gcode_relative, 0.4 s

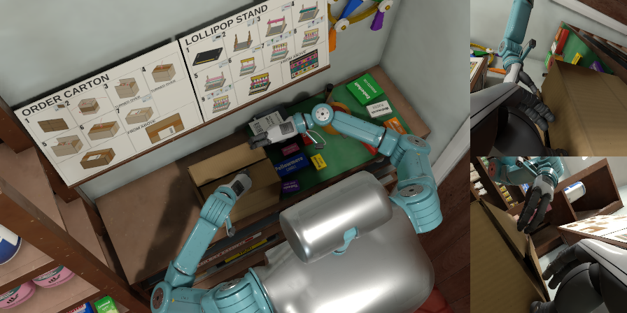R 495 -52 196, 32 58 -75, -4 80 60, 32, tips 15 24 124, 20 73 125, 4 69 125. L 404 84 212, 51 4 -86, -21 97 -8, 40, tips 14 -19 124, 21 -76 126, 4 -73 125. Base. Camera -154 285 1648, 40 -16 -90, -46 -89 -5

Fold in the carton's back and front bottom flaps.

T1 G91 G1 X0.0 Y0.0 Z0.0 A0.0 B0.0 C0.0 S15.7
T1 M100 (thumb) 0.7 4.3 0.1
T1 M100 (index) 0.7 -3.4 -0.2
T1 M100 (middle) 0.0 -1.1 0.0
T2 G91 G1 X24.1 Y-47.3 Z-0.8 A0.2 B0.9 C18.7 S33.5
T2 M100 (thumb) 0.2 -5.1 -0.5
T2 M100 (index) 0.0 4.6 -0.9
T2 M100 (middle) 0.0 1.1 -0.6
